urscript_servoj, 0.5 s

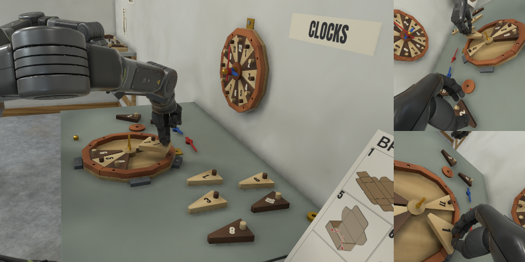R joints 120 46 -122 101 115 -39 -31, 509 -153 76, 11 -7 -99, 34 94 -2, 4, tips 15 36 124, 24 55 125, 6 55 126, -10 43 56, -22 41 51. L joints 118 68 -106 123 98 -53 4, 416 198 122, 0 0 -100, -64 77 0, 33, tips 15 -23 125, 24 -70 125, 6 -71 125, -10 -40 66, -21 -39 59. Torso joints 246. Base. Camera 276 -943 455, 36 85 -39, 93 -36 5
servoj([2.0862, 0.8095, -2.1294, 1.7692, 2.0139, -0.6753, -0.5365]) # right
rq_move(245) # right
set_thumb([0.015, 0.036, 0.124]) # right
set_index([0.024, 0.055, 0.125]) # right
set_middle([0.006, 0.055, 0.126]) # right
set_ring([-0.010, 0.043, 0.056]) # right
set_little([-0.022, 0.041, 0.051]) # right
servoj([2.0614, 1.1868, -1.8528, 2.1445, 1.7046, -0.9282, 0.0748]) # left
rq_move(168) # left
set_thumb([0.015, -0.023, 0.125]) # left
set_index([0.024, -0.070, 0.125]) # left
set_middle([0.006, -0.071, 0.125]) # left
set_ring([-0.010, -0.040, 0.066]) # left
set_little([-0.021, -0.039, 0.059]) # left
set_torso([0.246])
set_base([0.000, 0.000, 0.0000])

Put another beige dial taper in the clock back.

servoj([2.0582, 0.8028, -2.1291, 1.7626, 2.0063, -0.6602, -0.5373]) # right
rq_move(255) # right
set_thumb([0.015, 0.045, 0.122]) # right
set_index([0.023, 0.051, 0.124]) # right
set_middle([0.006, 0.051, 0.124]) # right
set_ring([-0.011, 0.043, 0.056]) # right
set_little([-0.021, 0.041, 0.052]) # right
set_middle([0.006, -0.070, 0.125]) # left
set_base([0.000, 0.000, 0.0001])
